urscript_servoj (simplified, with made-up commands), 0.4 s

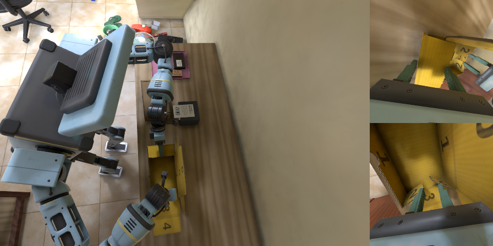R joints 105 59 -74 116 77 -88 -48, 499 -282 70, 18 4 -98, 96 21 19, 34. L joints 119 24 -98 116 70 -49 113, 440 -65 75, 17 -58 -80, 18 -78 60, 69. Torso joints 358. Base. Camera 467 -295 1022, 8 38 -92, 99 9 12
right: servoj([1.8322, 1.0384, -1.2855, 2.0198, 1.3450, -1.5346, -0.8370])
right: rq_move(175)
left: servoj([2.0834, 0.4178, -1.7026, 2.0250, 1.2274, -0.8495, 1.9674])
left: rq_move(95)
set_torso([0.358])
set_base([0.000, 0.000, 0.0000])

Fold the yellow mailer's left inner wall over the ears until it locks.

right: servoj([1.8144, 1.0460, -1.2961, 2.0077, 1.3323, -1.5177, -0.8491])
right: rq_move(173)
left: servoj([2.0899, 0.3717, -1.7106, 1.9624, 1.2568, -0.8144, 1.9252])
left: rq_move(130)
set_base([0.000, 0.000, -0.0006])
